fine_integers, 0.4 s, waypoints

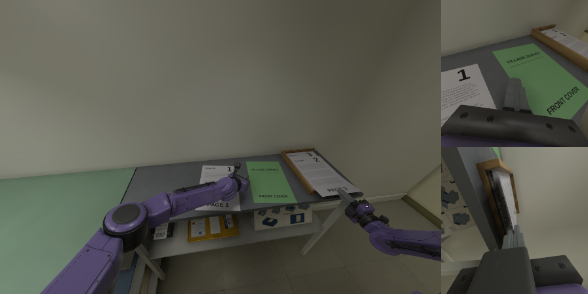R 483 -650 914, 100 -7 -7, 7 0 100, 2. L 632 -220 931, 62 -63 -47, -72 -70 0, 0. Base. Camera 137 -13 1509, 80 -12 -59, -15 -99 0
48329,-65016,91375,12895,12073,11261,161,63150,-21959,93053,22051,-9304,13329,0,0,0,0

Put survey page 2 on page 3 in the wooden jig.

51493,-64613,91341,12903,12075,11260,0,63142,-21956,93016,22049,-9303,13330,0,0,-6,-3
